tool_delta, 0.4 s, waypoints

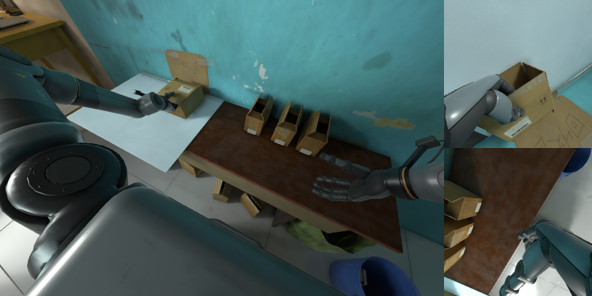R 291 392 187, -71 39 59, 30 92 -24, 96, tips 17 -13 122, 29 105 124, 6 107 125, -18 107 121. L -259 484 668, 25 0 97, 12 -99 -3, 0, tips 17 -41 123, 24 -54 124, 6 -53 124, -13 -51 121. Camera 1137, 0 82 57, 100 0 0

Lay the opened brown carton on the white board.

R500500500t500500500i500502500m500500500r500499500 L500498501500500501500t505473487i499516492m500509496r500502498
